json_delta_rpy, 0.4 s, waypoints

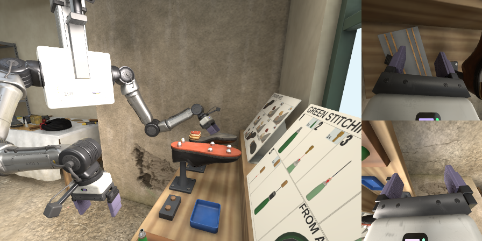R 576 -95 102, 2 14 -99, -79 -61 -10, 94. L 459 604 162, 67 20 -72, 36 -93 7, 67. Base. Camera 1036 -186 456, -73 64 -23, 66 75 0

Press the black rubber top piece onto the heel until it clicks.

{"right": {"position": {"x": 0.1, "y": -0.1, "z": 0.0}}, "left": {"position": {"x": -68.5, "y": 80.4, "z": -94.6}, "rotation": {"roll": -10.2, "pitch": -4.4, "yaw": 21.6}}, "base": {"forward": -0.2, "left": -0.1, "turn_left": 0.0}}
